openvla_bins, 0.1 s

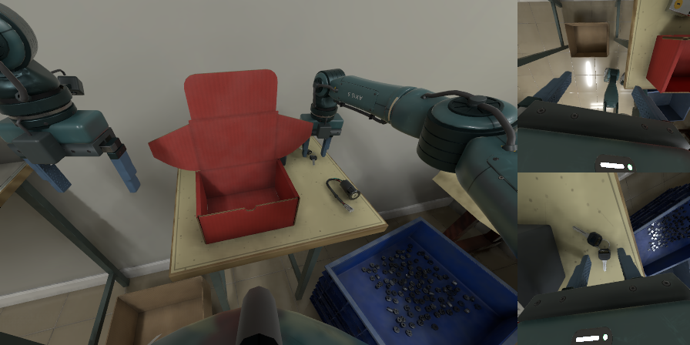R 174 -63 643, 0 75 66, 100 -3 3, 49. L -271 19 344, 0 75 66, 100 0 0, 110. Base. Head 0 41. Camera 399, 0 -75 -66

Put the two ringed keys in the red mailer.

128 130 130 128 128 127 113 128 128 128 128 128 128 255 128 128 128 128 128
